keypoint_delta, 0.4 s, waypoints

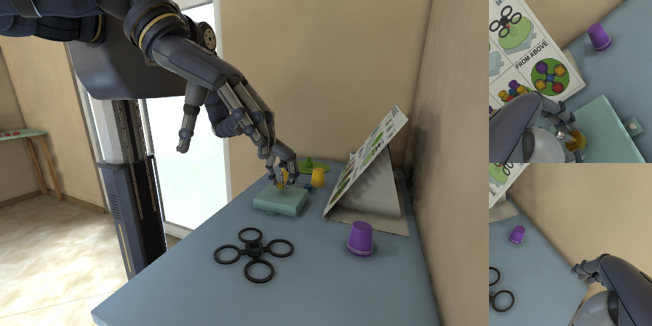R -33 72 307, 0 100 0, 97 0 -23, 96, tips 15 -12 123, 21 106 124, 4 106 125, -13 107 122, -28 104 102. L 98 268 639, 0 100 -1, -90 0 43, 21, tips 15 -30 124, 23 -66 125, 6 -66 124, -10 -43 56, -22 -41 51. Base. Camera 336, -1 30 95, 100 4 0

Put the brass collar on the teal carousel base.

L500523500514499493487499506t501488497i499506499m500505498r500500500l500500500 B500500500
